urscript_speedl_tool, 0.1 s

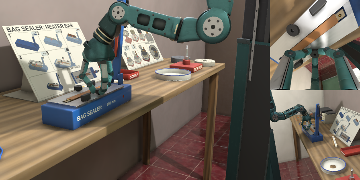R -110 245 923, 0 100 1, 99 0 -10, 20, tips 0 -19 151, 16 9 150, -15 9 150. Base. Camera 326, 0 26 97, 100 0 0

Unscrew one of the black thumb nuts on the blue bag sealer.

speedl(in_tool([0.000, -0.001, 0.008, 0.00, 0.00, -0.70]), a=5)
rq_move(247)
set_thumb([0.000, 0.000, 0.000])
set_index([0.000, 0.000, 0.000])
set_middle([0.000, 0.000, 0.000])
set_base([0.000, 0.000, 0.00])
